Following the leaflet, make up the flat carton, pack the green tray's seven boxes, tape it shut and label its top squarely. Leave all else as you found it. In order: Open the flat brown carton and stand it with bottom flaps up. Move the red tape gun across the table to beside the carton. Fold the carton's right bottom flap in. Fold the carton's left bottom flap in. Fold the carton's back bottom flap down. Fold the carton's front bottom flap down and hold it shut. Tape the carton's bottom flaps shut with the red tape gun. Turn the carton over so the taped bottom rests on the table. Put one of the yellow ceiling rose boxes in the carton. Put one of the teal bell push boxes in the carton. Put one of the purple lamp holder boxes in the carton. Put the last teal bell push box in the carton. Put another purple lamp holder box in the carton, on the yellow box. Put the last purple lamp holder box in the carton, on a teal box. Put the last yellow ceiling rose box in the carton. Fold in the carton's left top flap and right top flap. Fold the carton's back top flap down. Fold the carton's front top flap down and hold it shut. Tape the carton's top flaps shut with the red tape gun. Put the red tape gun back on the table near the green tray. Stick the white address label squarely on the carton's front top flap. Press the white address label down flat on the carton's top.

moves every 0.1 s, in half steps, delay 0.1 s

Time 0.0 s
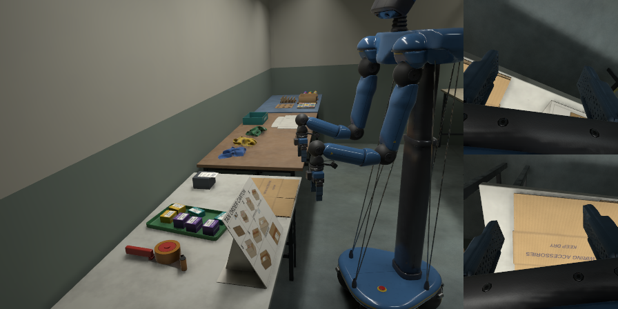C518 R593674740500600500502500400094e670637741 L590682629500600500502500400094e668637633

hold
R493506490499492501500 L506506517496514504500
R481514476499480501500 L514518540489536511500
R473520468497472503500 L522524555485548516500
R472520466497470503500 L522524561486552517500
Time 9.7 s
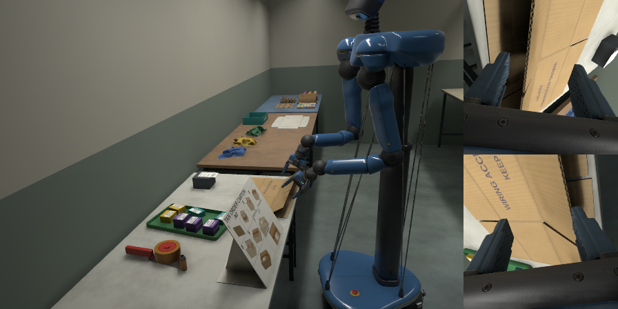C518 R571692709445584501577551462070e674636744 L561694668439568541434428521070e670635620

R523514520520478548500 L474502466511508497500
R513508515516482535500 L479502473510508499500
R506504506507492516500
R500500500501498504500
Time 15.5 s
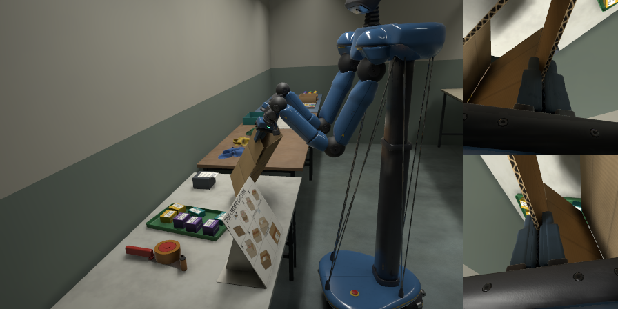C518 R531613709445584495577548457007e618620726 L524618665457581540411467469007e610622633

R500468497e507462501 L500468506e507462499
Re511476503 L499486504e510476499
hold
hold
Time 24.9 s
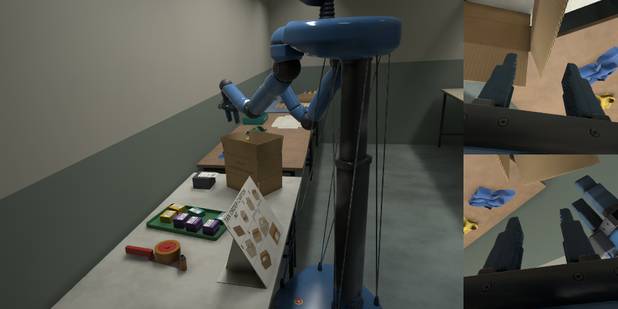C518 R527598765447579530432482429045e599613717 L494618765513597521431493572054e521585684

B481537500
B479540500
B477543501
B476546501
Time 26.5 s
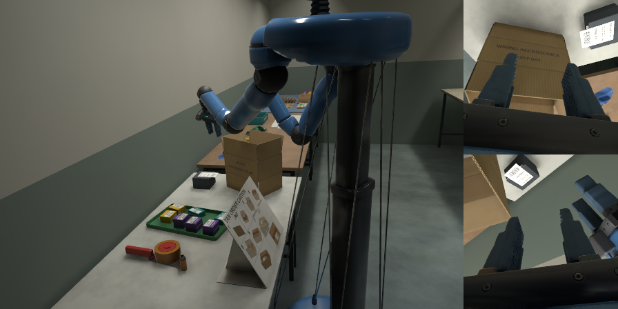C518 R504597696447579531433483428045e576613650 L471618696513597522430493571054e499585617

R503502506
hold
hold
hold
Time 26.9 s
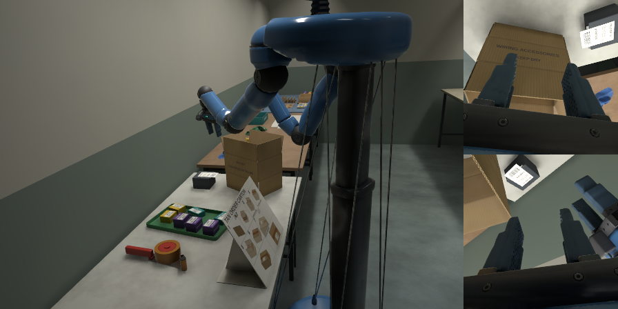C518 R504597698447579530433482428045e576613651 L471618698513597522430493571054e499585617

hold
hold
hold
hold
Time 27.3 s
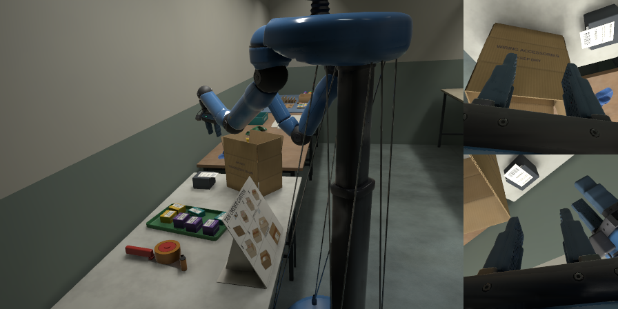C518 R504597696447579531433483428045e576613650 L471618697513597522430493571054e499585617

hold
R500502500 L500502500
R501512499e500514500 L501512499e500514500
R500526497e500528500 L500526497e500528500
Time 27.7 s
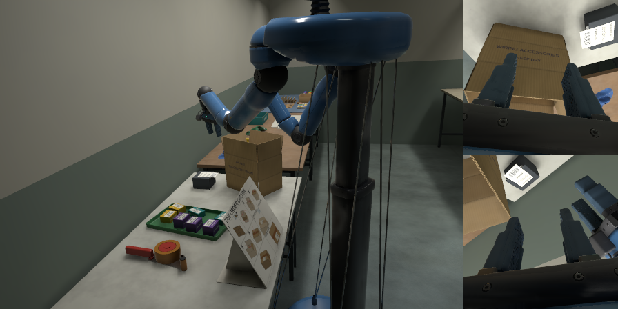C518 R504599697447579530433482428045e576614650 L471619697513597522430493571054e499587617

R499538499e500538500 L499540499e500538500
R499548501e506544497 L499548501e501542499
R501550501e506544497 L501548501e501544499
R501544501e503542497 L501544501e501542499
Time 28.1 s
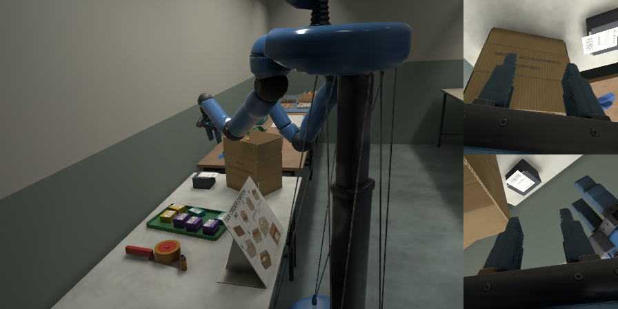C518 R504609697447579530433482428045e577623650 L471629697513597522430493571054e499596616

R501536499e499540501 L501536499e500540500
R501538499e500540500 L500538497e500540500
R499540499e500540500 L499540499e500540500
R500538500e499540501 L500538500e500540500
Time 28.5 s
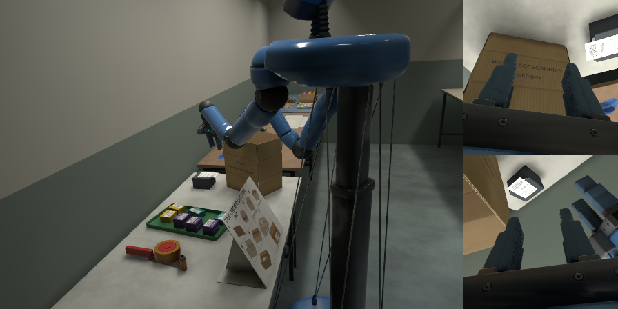C518 R504618697447579531433482428045e577632650 L471638697513597522430493571054e499605616

R500538500e499540501 L500538500e500540500
R500540500e500540500 L501540501e500540500
R501540499e500540500 L500540500e500540500
R501534499e497538503 L501534499e499540501
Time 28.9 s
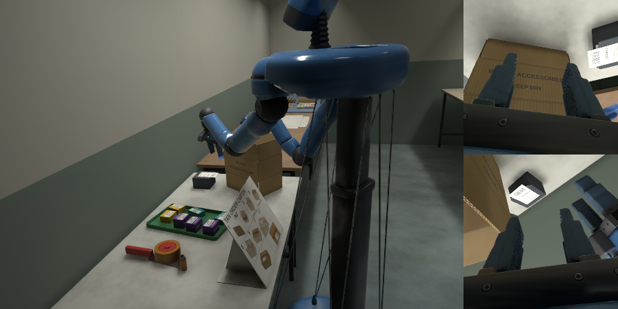C518 R504627697447579530433482428045e577641650 L471647697513597522430493571054e499613617

R500524500e492534506 L501524499e499536501
R500512500e493518504 L500510500e499520501
hold
hold
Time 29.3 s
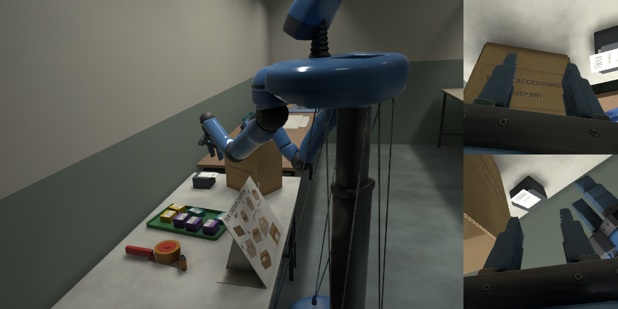C518 R504630697447579531433482428045e576646651 L471650697513597522430493571054e499618617

hold
hold
L466524463491484497500
L430548425484468496500
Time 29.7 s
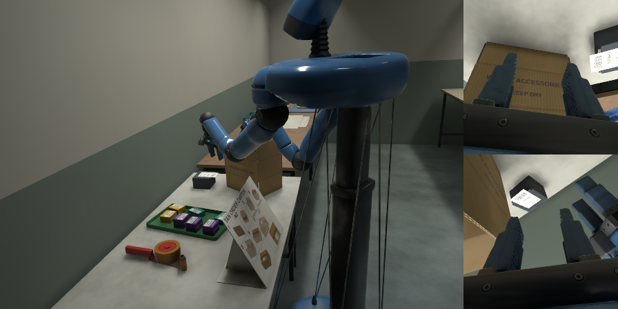C518 R504630697447579530433482428045e576646650 L468652694512597520427495568054e498619616

L417556410482464496500
L419554409482464496500
L423550407482462496500
L429548404482460496500
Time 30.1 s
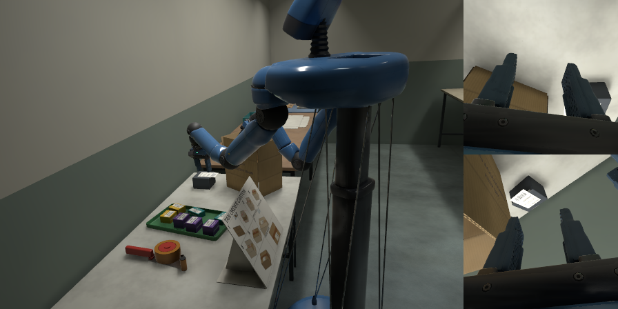C518 R504630697447579530433482428045e576646650 L450664674512599510411506545054e491624607

L432544401483460497500
L433544397483462497500
L437542396484462499500
L440542393484460499500
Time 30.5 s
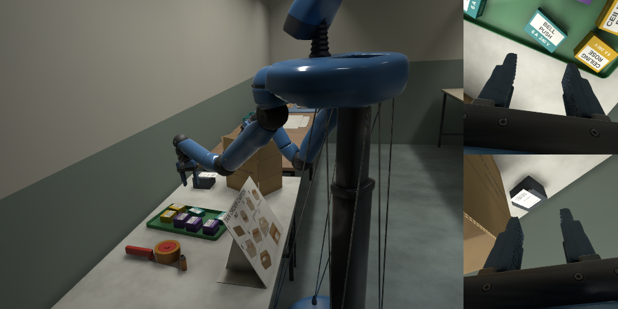C518 R504630697447579530433482428045e576646650 L436674652512599501402512515054e486628597

L444538391484460499500
L447536389484460499500
L453534386484460499500
L457530384484460499500
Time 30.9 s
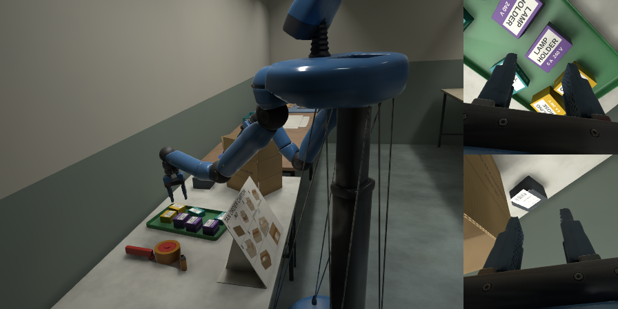C518 R504630697447579530433482428045e576646650 L424682628514599494402513483054e481631587

L461530383486460500500
L464528380486458500500
L468524379486458500500
L471522379484460501500
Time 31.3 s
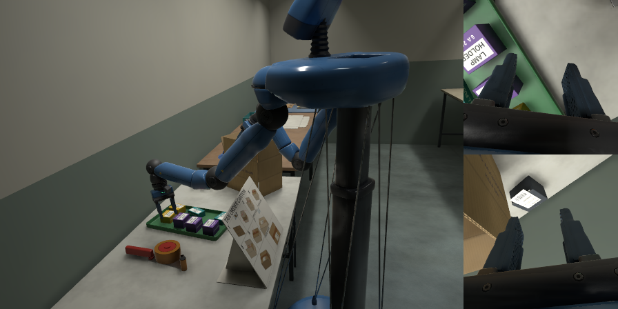C518 R504630697447579530433482428045e576646650 L415688601518598489413510452054e478633576

L477520381486460503500
L480518387487462504500
L482514393489464503500
L487512405489468503500
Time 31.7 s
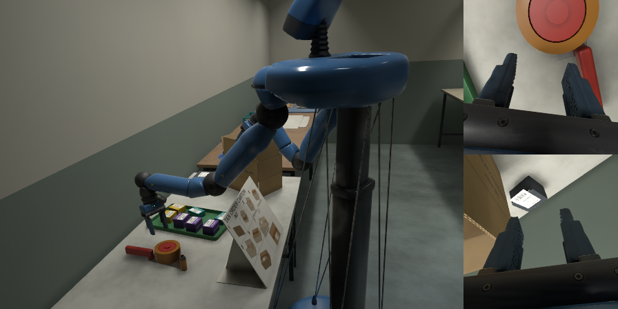C518 R504630697447579530433482428045e576646650 L411692576520597485431503428054e476635566

L493506442493480501500
L498502482
L500498500
hold
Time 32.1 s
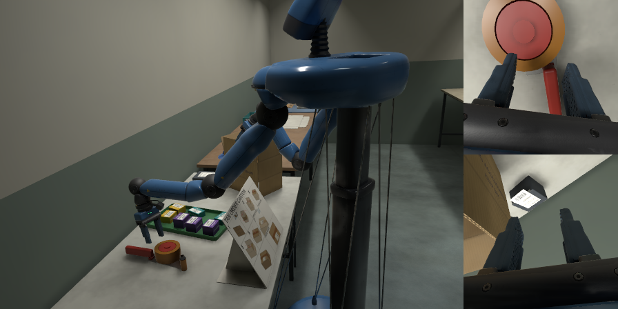C518 R504630697447579531433482428045e576646650 L409693568521597484438501422054e476634563

hold
hold
L486516500504490510500
L470530502509478517500
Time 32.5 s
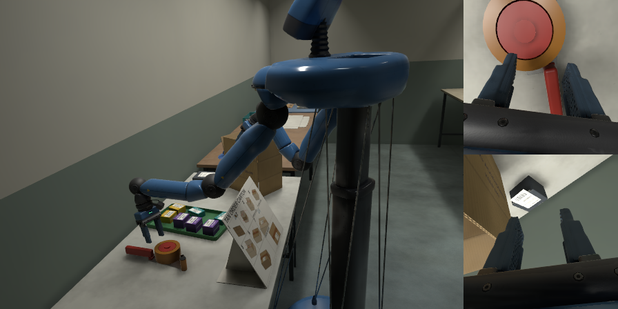C518 R504630697447579530433482428045e576646650 L408695569518597486440500420054e476635562

L467536502510472518500
L465534502510472518500
L467536502510474518500
L470534502509478517500
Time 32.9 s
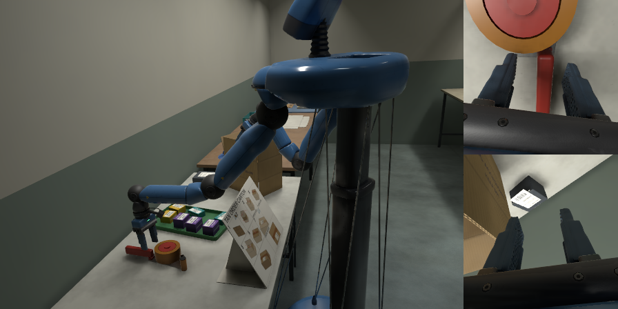C518 R504630697447579530433482428045e576646650 L401703569507600496458499409054e475634560

L479536499507482513500
L484538499504488510500
L492542500503494506500
L497540500
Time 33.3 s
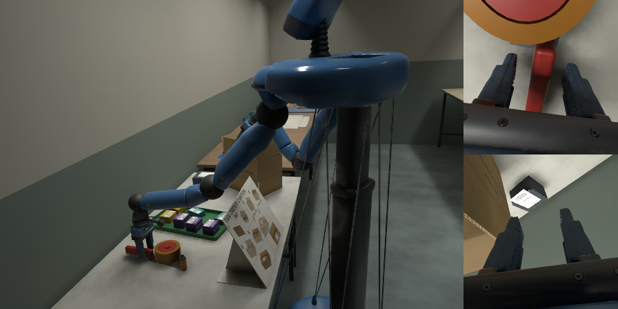C518 R504630697447579531433482428045e576646650 L397712569500600500467500406054e474633559

L500524500
hold
L501500501
L501500501500500500460
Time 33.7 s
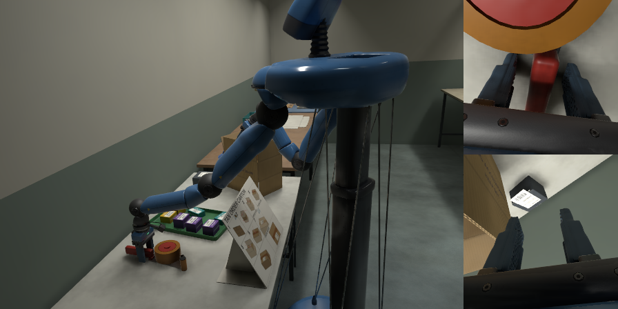C518 R504630697447579530433482428045e576646650 L397715569500600500467500406054e473633559

L500500500500500500460
L499498499500500500460
L500500500500500500465
L500500500
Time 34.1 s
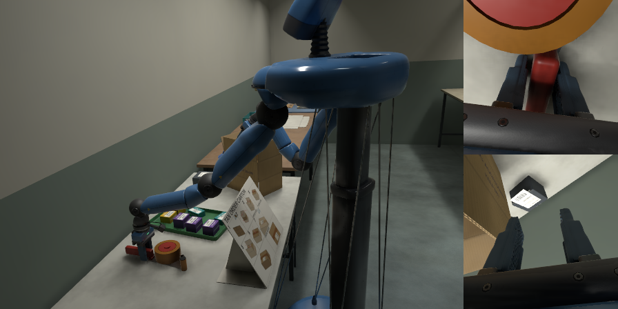C518 R504630697447579530433482428045e576646650 L397715569500600500467500406026e473632559

hold
hold
hold
L500462500
L497424500
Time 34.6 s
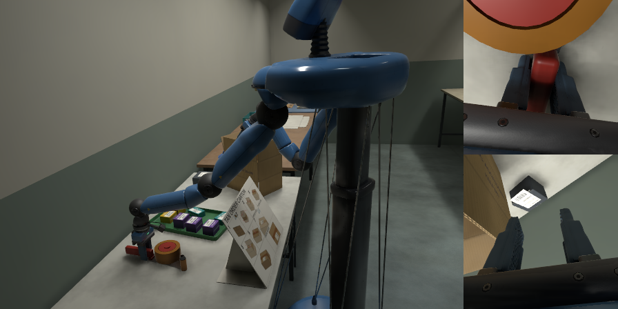C518 R504630697447579530433483428045e576646650 L397712569500600500467500406026e474634559

L490398501500500506500
L482386502501500513500
L472378503503500520500
L467372504503500525500
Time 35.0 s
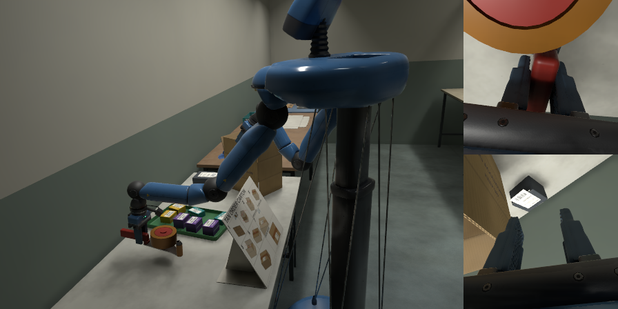C518 R504630697447579531433482428045e576646650 L393689570489599501467498406026e478637559

L470370504503500528500
L475368503503500528500
L482368502504500530500
L487366501504500530500
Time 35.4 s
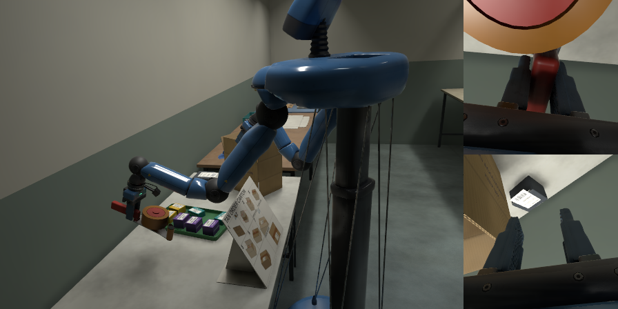C518 R504630697447579531433483428045e576646650 L387660570467594504468493405026e479638558

L496366501503500531500
L501364501504500533500
L507364499506500534500
L511366497504500535500
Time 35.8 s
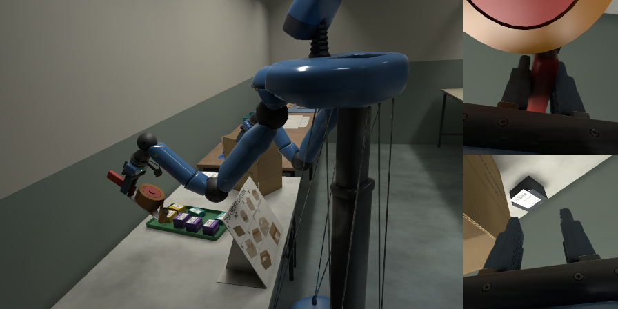C518 R504630697447579530433482428045e576646650 L387631570444582508471489405026e478637559

L520366497503500534500
L524366498503500534500
L527372498504500535500
L530376496506500534500
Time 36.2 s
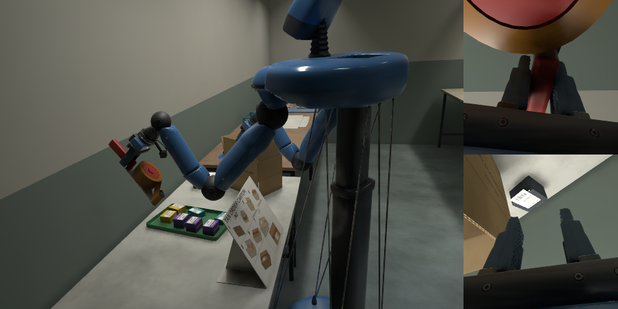C518 R504630697447579531433483428045e576646650 L392602570424564510474484405026e475634559

L530384496504500533500
L527396496503500528500
L518436498503500517500
hold
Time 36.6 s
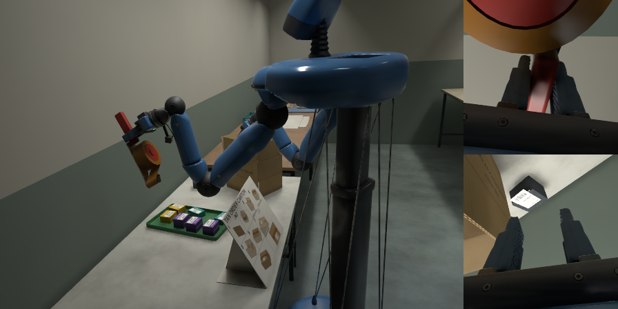C518 R504630697447579531433482428045e576646650 L397582569413547511478482404026e471630560

hold
hold
hold
hold
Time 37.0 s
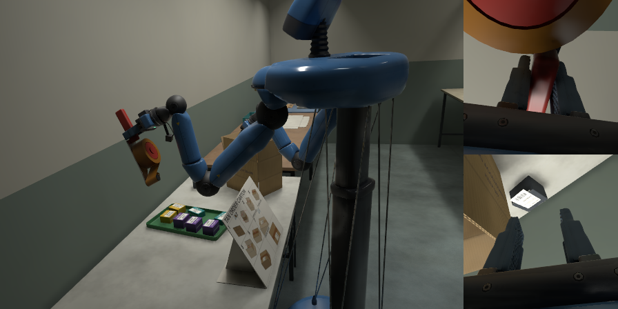C518 R504630697447579530433483428045e576646650 L397582569412547511478482404026e471631560

R501494499 L503494500
R501484499e500486500 L503484500e497486500
R501472501e501472499 L501470499e500470500
R501460501e500460500 L501456499e500458500
R503452500e497456503 L504448499e494452500
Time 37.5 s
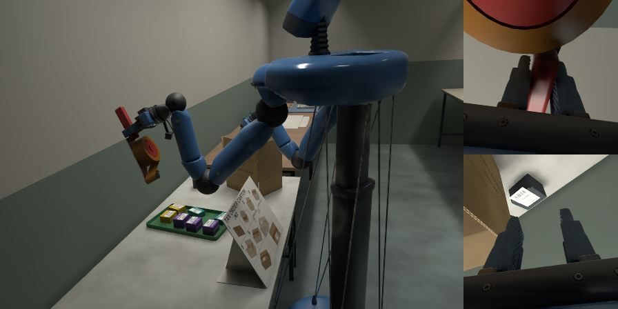C518 R504626697447579531433483428045e576640651 L397577569412547511478482404026e471625560

R503448497e494454503 L504446499e492450503
R501450499e494456503 L503448500e493452501
R500456500e499458501 L501454501e496456501
R501460501e500460500 L501458501e500460500
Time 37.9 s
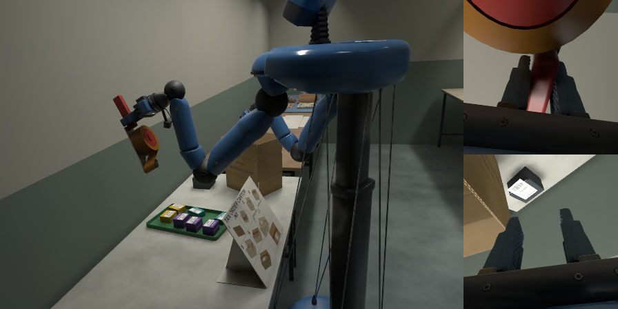C518 R504615697447579531433482428045e575630651 L397566569412547511478482404026e469614560

R503462500e501460499 L503460500e500460500
R503458500e500460500 L503458500e500458500
R501458499e500460500 L503456500e500458500
R501460499e501460499 L503456500e500458500
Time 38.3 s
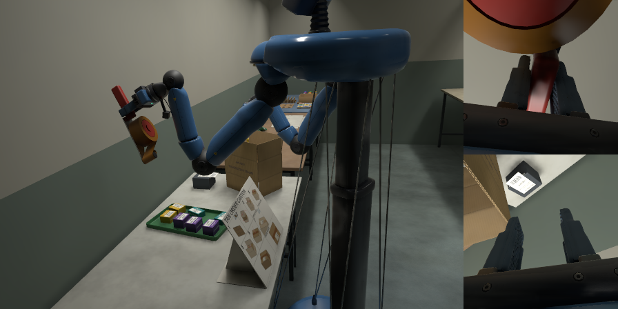C518 R504606697447579530433483428045e575621651 L397557569412547511478482404026e470606560

R501460501e501460499 L501458499e500460500
R501466501e506462497 L501464499e504464499
R501478499e507472496 L503476500e508476500
R501492499
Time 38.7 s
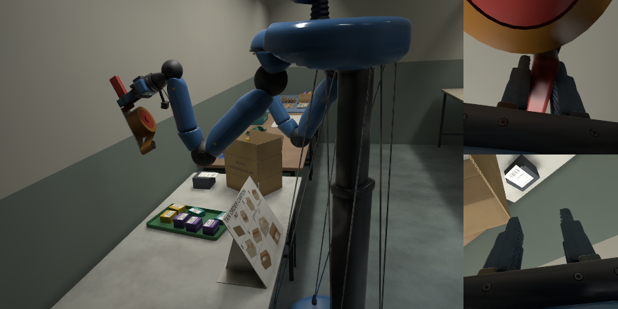C518 R504598697447579530433482428045e576613650 L397550569412547511478482404026e471598560

hold
hold
hold
hold
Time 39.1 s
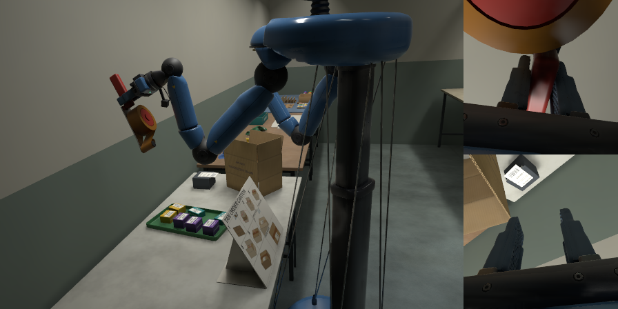C518 R504598697447579530433483428045e576613650 L397549569412547511478482404026e471598560

B501499500
B504493500
B508484501
B514473502
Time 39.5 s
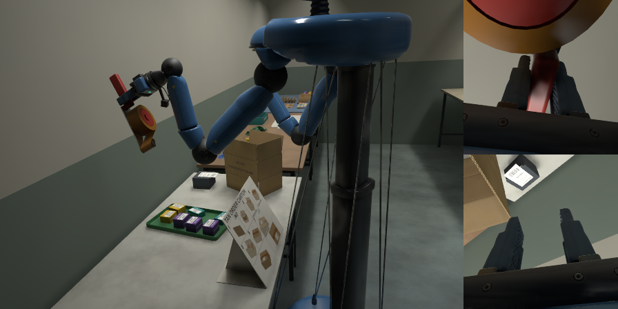C518 R504597698447579531433483428045e577613654 L397549570413547512478483404026e472598563

B519463502
B524455502
B527450502
B529446502
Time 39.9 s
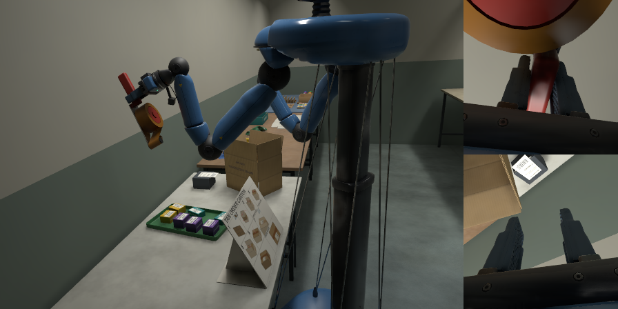C518 R509597716447579530433483428045e583613674 L403549588412547511478482404026e478598582

B530444503
B530443503
B529445503
B527448502
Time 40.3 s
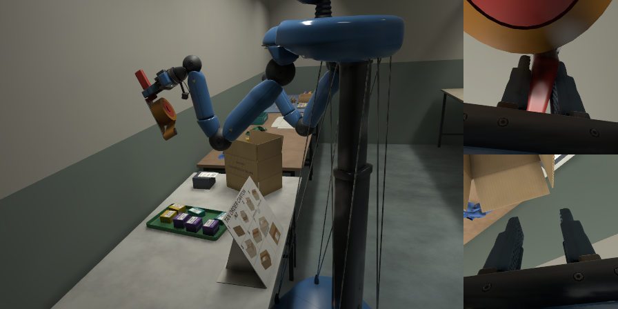C518 R517598743447579530434483427045e591613701 L412549614412547510479482404026e487598608

B525453502
B522460502
B517469502
B512478501
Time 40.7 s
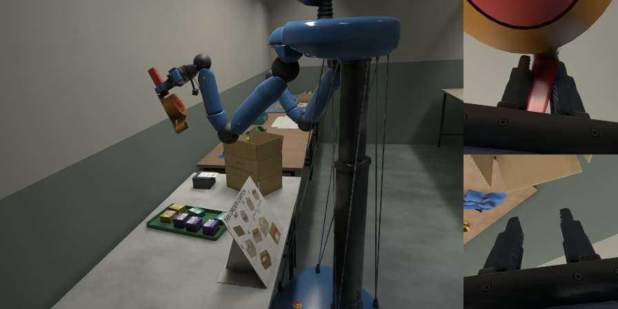C518 R523598765446579529434482427045e596613720 L419549635412547509480482404026e493598627

B506488501
hold
hold
hold
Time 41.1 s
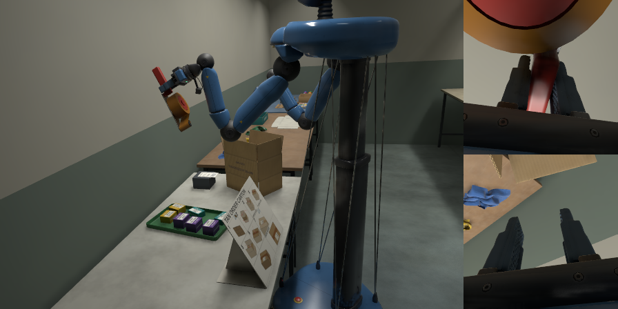C518 R524598769446579529434482427045e597613724 L420549639412547509480482404026e494598630

hold
hold
hold
L530538532490502493500 B500500500
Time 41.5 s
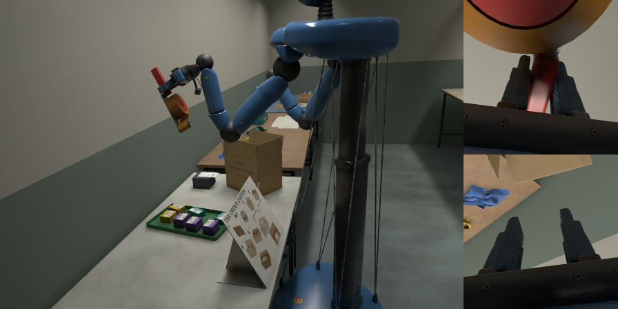C518 R523598768446579529434483427045e597613723 L420549638412547509480482404026e494598630

L555580555483504486500
L565594562482506485500
L570592560480506486500
L572590560480508489500
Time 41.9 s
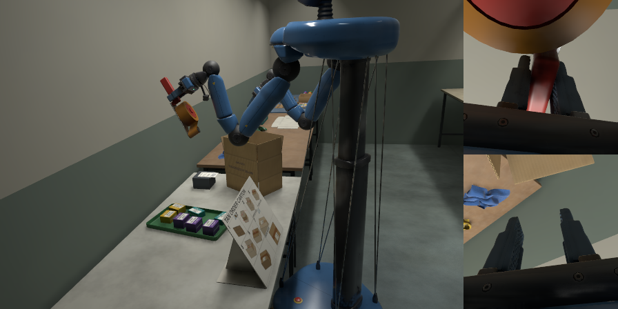C518 R523598768446579529434483427045e597613723 L431566649417555506475472407026e510609638

L577586562482510487500
L581584558482512487500
L584584555480512489500
L587580552480514492500
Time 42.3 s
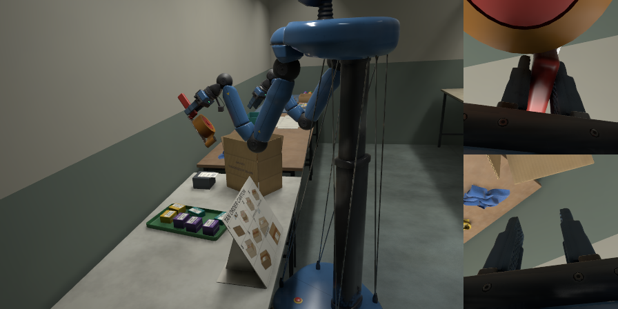C518 R524598768446579529434482427045e597613723 L448586662422562503466461414026e532619639

L589576552482518490500
L595574549482520490500
L598572546480522492500
L601570543480524494500
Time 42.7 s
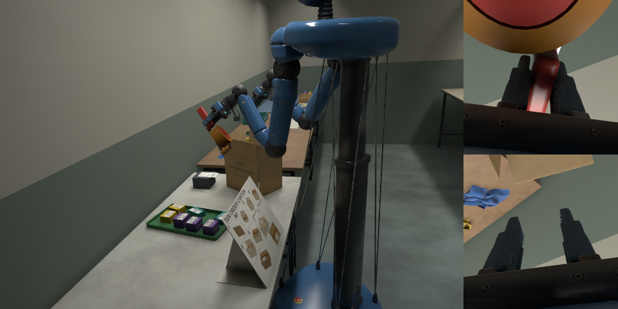C518 R524598768446579529434483427045e597613723 L468603673426567504453452426026e551623630

L603568540482526493500
L608566533483528494500
L610564528484532496500
L613562522487538496500
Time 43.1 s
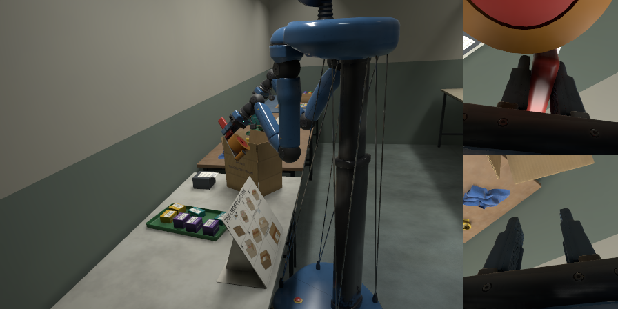C518 R524598768446579529434482427045e597613723 L491618681428569510439444444026e561623614

L613564516489542494500
L615566509490544490500
L615568504491546486500
L612576498493546482500
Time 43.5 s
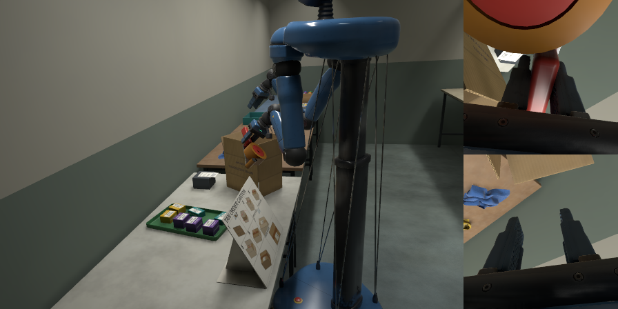C518 R524598768446579529434482427045e597613723 L515632684437573526423444470026e558618593

L606586495491544477500
L595596492486538475500
L582606494483532472500
L571612497479526470500
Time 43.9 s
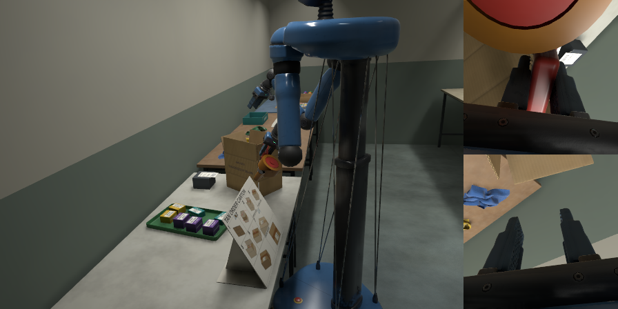C518 R524598768446579529434483427045e597613723 L537652683459583537410456499026e552614583

L559612500476520473500
L542608505472514475500
L527604510470510476500
L517600514469506478500
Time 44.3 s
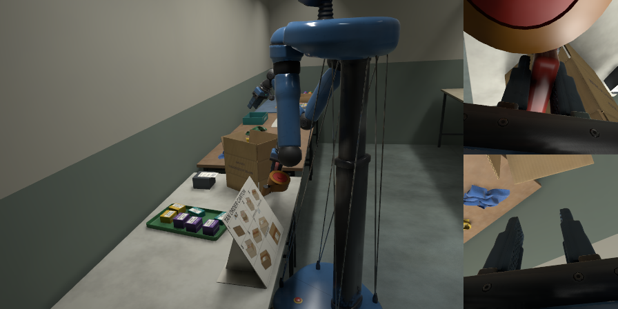C518 R524598768446579529434483427045e597613723 L548677683481595525405476518026e555617590

L514600514469504480500
L513596513470506482500
L513590510473506485500
L509580506480502489500
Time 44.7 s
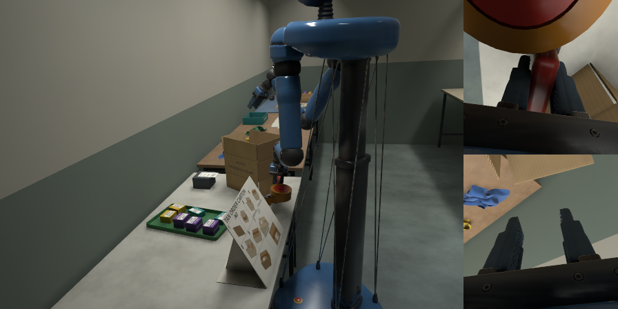C518 R524598768446579529434482427045e597613723 L551699686495600505404494526026e558622608

L506568503487500493500
L503548500
L500532500497500500524
L500514497
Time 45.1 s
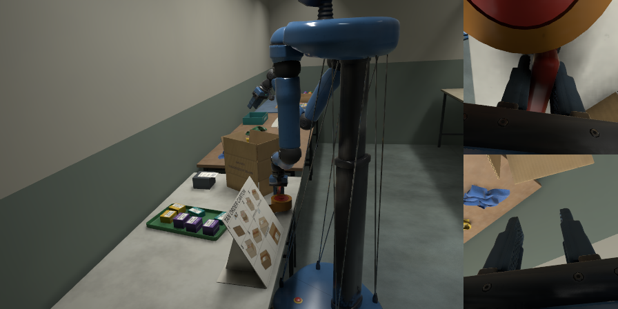C518 R524598768446579529434482427045e597613723 L552714687500600499404500526026e557623615

hold
L501498499
L500498500
hold
